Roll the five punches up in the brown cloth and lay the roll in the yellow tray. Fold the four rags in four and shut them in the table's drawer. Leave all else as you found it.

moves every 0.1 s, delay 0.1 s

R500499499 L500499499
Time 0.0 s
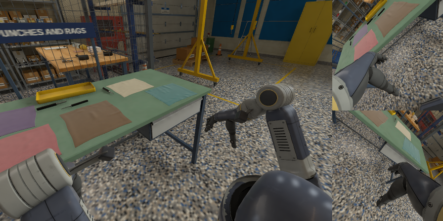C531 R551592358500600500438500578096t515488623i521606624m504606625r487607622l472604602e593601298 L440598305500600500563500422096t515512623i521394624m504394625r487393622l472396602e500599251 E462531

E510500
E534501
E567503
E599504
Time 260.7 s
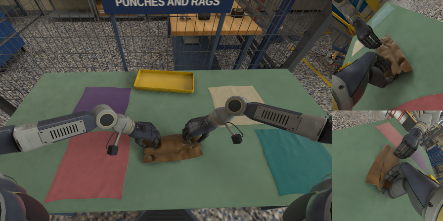C552 R531644323496600500401496491029t515524625i520568625m504568625r488569621l473571610e616570284 L482644317505600501401505491025t515474624i521433626m504434625r488432622l472430609e387577283 E500552

Ri501503501r500501502 Li499498500m500497502
Rm500501501 Lm500496502
Rt500505500i501499501m500497501r500498501l500496500 Lt500496500i500504500m500501501r500503500l500504500
Rt500506500i500496501m500496501r500495500 L500505500t500495500m500503501l500505500
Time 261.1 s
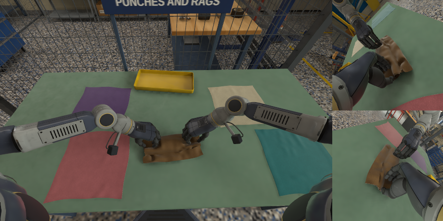C552 R531644323496600500401496491025t515527625i521567625m504567625r488567622l473569610e616570284 L483644317505600501401505491022t515472624i521435625m504435625r487434621l472432610e387577282 E500552

R500504499t500506500i500496500m500495500l500495500 Lt500495500i500505500m500504501r500503501l500505500
R500504499t500506500i500494500m500494500r500495500l500494500 Lt500496500i500505500m500504501r500504501l500506500
Rt500505500i500494500m500495500r500496500l500494500 L499505499t500496500i500505500m500504501r500504501l500506500
R501504500t500506500m500495500r500496500l500494500 L499505499t500496500i500505500m500504500r500505500l500506500
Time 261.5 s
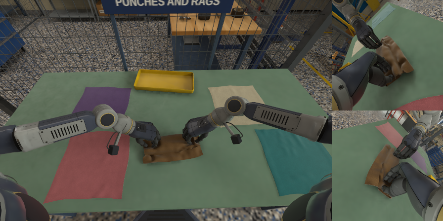C552 R530644322496600500401496490014t515533625i521561626m504562626r488563621l472563610e616570284 L483644317505600501401505491012t515467624i521441625m504440625r487438622l472438610e388577283 E500552

R501504500t500506500i500494500m500494500r500496500l500494499 L499505499t500496500i500505500m500504500r500506500l500506500
R501503500t500506500i501493500m500494500r500496500l500494499 L499505499t500495500i500505500m500499500r500506500l500506500
R501503500t500506499i501493499m500494499r500496500l500494500 Lt500495500i500505500r500505500l501506500
R501503500t500507499i500492499m500493499r500495500 L499505500t500495500i500506500r500506500l501506500
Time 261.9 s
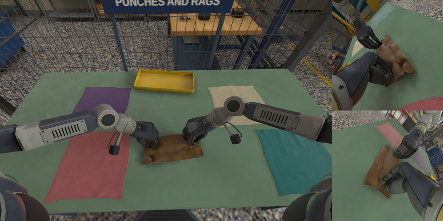C552 R529644322496600499401496490001t515539625i521554626m505556626r488559621l472555609e615570285 L484644317505600501401505491004t515463625i521445626m504442624r487446622l472446610e388577283 E500552

R501503499t500507499i500493498m499493499r500495500l500495500 Lt500494499i500501499r500506500l501506500
R501503500i500493498r500495500l500494500 L499506499t500493500r500506500
R501503500t500504499i500496499m500498499r500493500 L499506499t500493499
Rt502516494i499491497m501495497r500491500 L500505499t500494499i500502499r501500500l500500499
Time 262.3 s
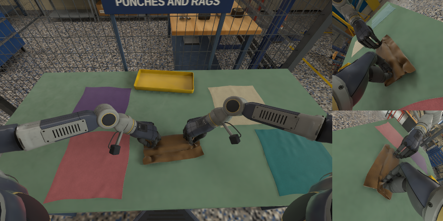C552 R529644322496600500401496490000t514538626i521551626m504553626r488553622l472549610e615570285 L484644318504600501400504491002t515460626i521445625m504442624r487452622l473451610e389577284 E500552

R501503500t503528488i498485494m501493496 Lt501486494i499508498m500501500r500497500l500496499
Rt505535482i498481491m500491495r501494497 Lt503475489i499514495m500504499
Rt505534483r501494497 Lt504470484i498518493m500506498
hold
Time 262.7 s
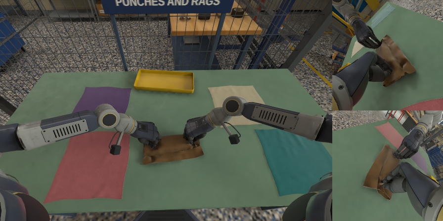C552 R529644322496600500401496490000t514541625i520551626m503551624r488549622l472549609e615570285 L484644317504600500400504491000t513450621i521447625m504444623r487449622l473448609e389577284 E500552

R502503500r500497498 L498505499t505479488
Rm502493497r500499499 Li501516492
Lm501505498
hold
